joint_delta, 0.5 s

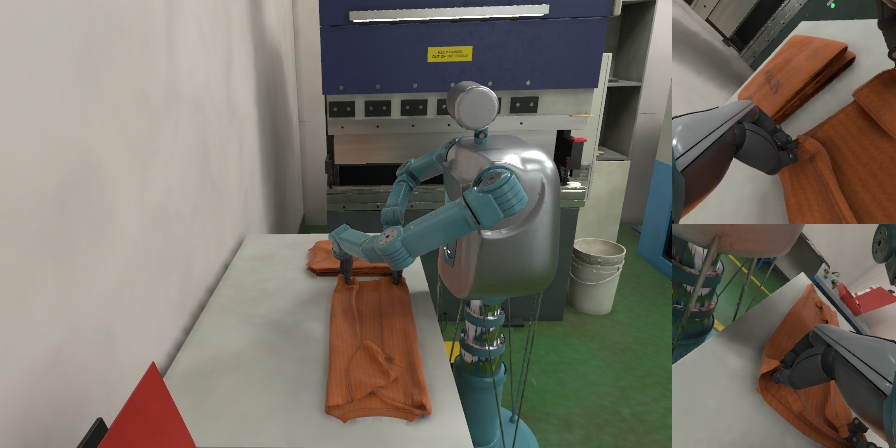R joints 52 58 -91 126 62 -39 -22, 270 -127 39, 0 1 -100, 4 100 1, 0, tips 14 42 125, 17 56 125, 4 54 125. L joints 62 -4 -82 58 77 -49 -36, 446 -142 40, 0 0 -100, -3 100 0, 0, tips 15 -35 124, 22 -46 124, 3 -45 124. Torso joints 353. Base. Camera 422 1410 811, 3 -94 -34, -100 -3 -3

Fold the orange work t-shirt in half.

R531471526549483419582500t506531484i503480491m501490495 L530573498609519488542500t504472488i496518490m502507496 T501 B500500500
